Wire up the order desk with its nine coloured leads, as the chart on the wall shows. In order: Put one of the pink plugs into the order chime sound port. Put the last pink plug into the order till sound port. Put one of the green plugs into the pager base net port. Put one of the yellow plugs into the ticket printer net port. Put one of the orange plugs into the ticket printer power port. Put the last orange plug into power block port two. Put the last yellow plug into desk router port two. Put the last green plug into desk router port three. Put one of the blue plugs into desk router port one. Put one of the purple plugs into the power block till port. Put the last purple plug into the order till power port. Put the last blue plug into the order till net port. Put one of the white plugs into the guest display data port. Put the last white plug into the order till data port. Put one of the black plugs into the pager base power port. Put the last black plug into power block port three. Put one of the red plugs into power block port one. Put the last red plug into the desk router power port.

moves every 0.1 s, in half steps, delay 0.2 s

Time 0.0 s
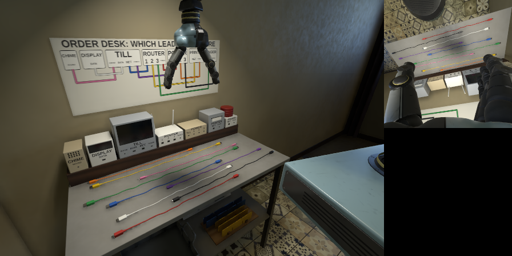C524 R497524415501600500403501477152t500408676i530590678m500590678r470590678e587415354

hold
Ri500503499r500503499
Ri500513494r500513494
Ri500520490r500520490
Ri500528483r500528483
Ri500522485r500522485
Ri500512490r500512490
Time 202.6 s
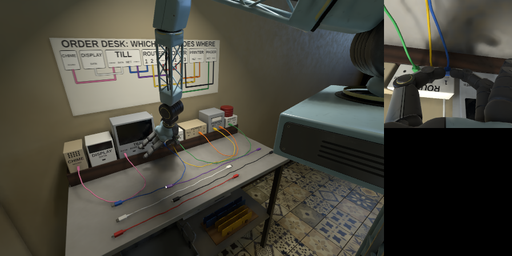C524 R458617464477588542416505445008t500483658i530624658m500514659r470626656e491450392

R499498502
hold
R498498503
R491498516
R484498528
R484496528
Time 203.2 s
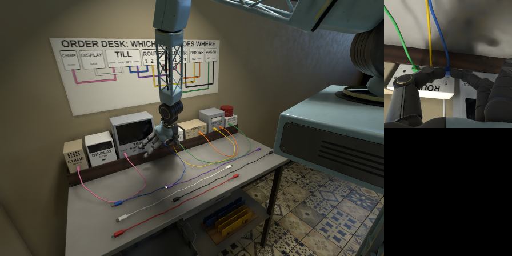C524 R458617465478588542416505445008t500483658i530624658m500514659r470626656e492451392

hold
R490502513i500503497r500501498
Rr500504495
Rr500505494
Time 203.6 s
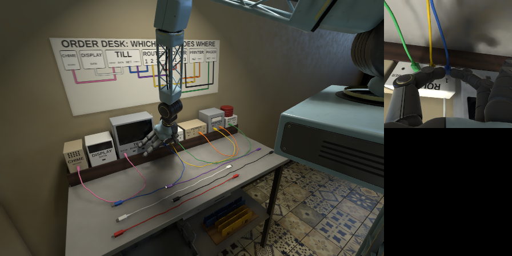C524 R457617467477588542417504445008t500483657i530624658m500514659r470627655e492451394

Ri500503497
R489500515
R488500516
hold
R488500516
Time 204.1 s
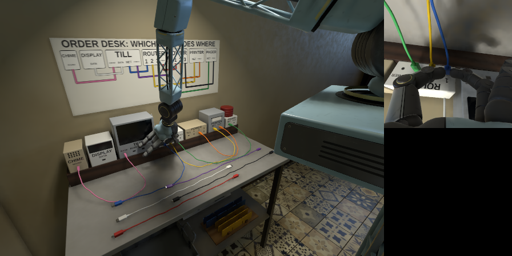C524 R457617467477588542417505445008t500483657i530624657m500514659r470627655e492451394

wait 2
R492500509
R495500504
R496500502
hold
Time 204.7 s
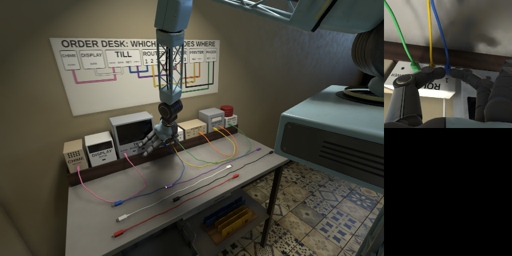C524 R457617467477588542417504445008t500483658i530625657m500514659r470627655e492451395

hold
R497500501
R498500499
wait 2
R499500497
R500500496
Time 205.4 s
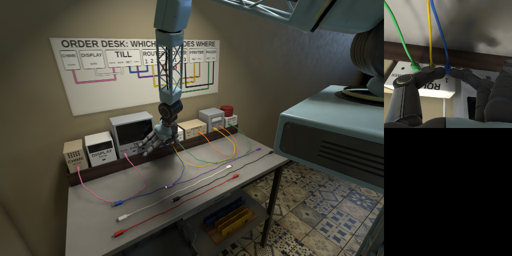C524 R457617467477588542417505445007t500483658i530625657m500514659r470627655e492451394

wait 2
Rr500506494
hold
Rt500513492i500502498m500480487r500502498
Rt500504497i500501499m500493496r500499502
